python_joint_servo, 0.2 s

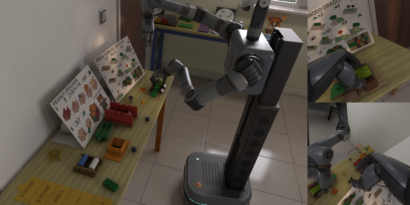R joints 75 66 -50 88 124 -86 -55, 578 -178 343, 1 0 -100, -12 99 0, 31, tips 17 23 124, 26 71 125, 6 70 124, -13 40 67. L joints 46 4 -73 82 10 -66 83, 501 -224 45, -4 -24 -97, -98 20 -1, 39, tips 17 -19 123, 26 -74 125, 6 -74 124, -13 -42 62. Torso joints 660. Camera 424 1286 977, 5 -81 -59, -99 -12 7
right.servo_j([1.301, 1.157, -0.868, 1.544, 2.160, -1.506, -0.955])
right.gripper.move(0.031)
right.move_thumb(0.017, 0.023, 0.124)
right.move_index(0.026, 0.071, 0.125)
right.move_middle(0.006, 0.070, 0.124)
right.move_ring(-0.013, 0.040, 0.067)
left.servo_j([0.803, 0.068, -1.271, 1.430, 0.182, -1.151, 1.444])
left.gripper.move(0.039)
left.move_thumb(0.017, -0.019, 0.123)
left.move_index(0.026, -0.074, 0.125)
left.move_middle(0.006, -0.074, 0.124)
left.move_ring(-0.013, -0.042, 0.062)
torso.move(0.660)

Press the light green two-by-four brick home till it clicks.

right.move_index(0.026, 0.071, 0.124)
right.move_middle(0.006, 0.069, 0.124)
right.move_ring(-0.013, 0.040, 0.066)
left.servo_j([0.809, 0.070, -1.260, 1.447, 0.189, -1.169, 1.437])
left.gripper.move(0.038)
left.move_thumb(0.017, -0.020, 0.123)
left.move_index(0.026, -0.075, 0.125)
left.move_ring(-0.013, -0.041, 0.066)
